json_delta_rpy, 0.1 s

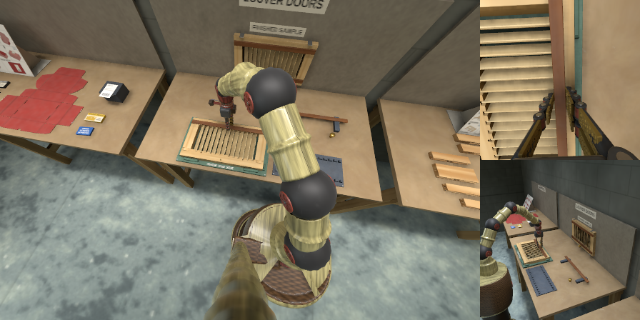R 589 378 61, 0 0 -100, 100 0 0, 25. Base. Head 11 66. Camera 36 207 850, 40 7 -91, 19 -98 0

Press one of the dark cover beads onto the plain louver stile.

{"arm": {"position": {"x": 0.0, "y": 0.1, "z": -2.0}, "grip": 0.00}}
